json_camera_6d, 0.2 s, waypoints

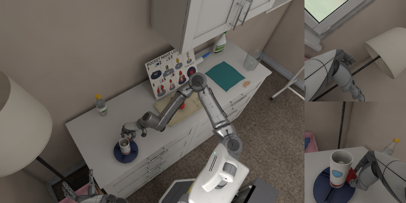R -155 231 1336, -18 75 64, -95 -31 9, 12, tips 15 31 135, 17 71 136, 7 47 76, -11 44 70. L -337 349 979, -49 -76 43, 87 -38 31, 104, tips 9 10 133, 25 -112 135, 7 -113 135, -11 -113 131. Base. Camera 1333, 2 -56 -83
{"right": {"position": [-0.155, 0.231, 1.336], "rotation": [-0.262, 0.588, -0.765, -0.948, -0.306, 0.089], "gripper": 0.012, "thumb": [0.015, 0.031, 0.135], "index": [0.017, 0.071, 0.136], "middle": [0.007, 0.047, 0.076], "ring": [-0.011, 0.044, 0.070]}, "left": {"position": [-0.337, 0.349, 0.979], "rotation": [0.071, -0.530, -0.845, 0.869, -0.383, 0.313], "gripper": 0.104, "thumb": [0.009, 0.010, 0.133], "index": [0.025, -0.112, 0.135], "middle": [0.007, -0.113, 0.135], "ring": [-0.011, -0.113, 0.131]}, "base": [0.000, 0.000, 0.000]}

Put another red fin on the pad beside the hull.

{"right": {"position": [-0.154, 0.222, 1.328], "rotation": [-0.262, 0.589, -0.765, -0.948, -0.307, 0.088], "gripper": 0.012, "thumb": [0.015, 0.030, 0.134], "index": [0.016, 0.070, 0.136], "middle": [0.007, 0.047, 0.077], "ring": [-0.011, 0.044, 0.070]}, "left": {"position": [-0.337, 0.349, 0.979], "rotation": [0.072, -0.530, -0.845, 0.869, -0.382, 0.314], "gripper": 0.104, "thumb": [0.009, 0.010, 0.133], "index": [0.025, -0.112, 0.135], "middle": [0.007, -0.113, 0.135], "ring": [-0.011, -0.113, 0.131]}, "base": [0.000, 0.000, 0.000]}
